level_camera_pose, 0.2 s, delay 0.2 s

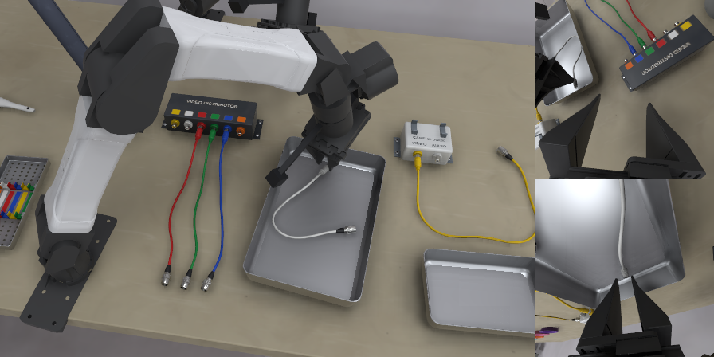R 106 654 504, 22 93 29, -79 0 61, 22. L 0 591 665, -12 84 -53, -59 37 72, 75. Camera 693, 1 81 58, 100 -1 0
R526664376522593529421500561022 L500648416488584447441537572075

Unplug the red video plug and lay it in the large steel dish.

R516649378523592533416501553022
